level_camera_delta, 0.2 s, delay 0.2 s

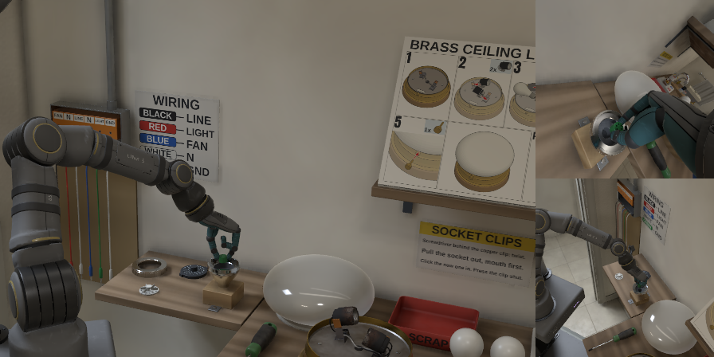R -71 689 1510, 0 100 8, 100 0 6, 7, tips 13 24 105, 13 49 106, 5 37 55. Base. Camera 800, 1 32 95, 100 -3 0

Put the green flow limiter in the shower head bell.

R501521501500501500493t500509497i501491497m500500500
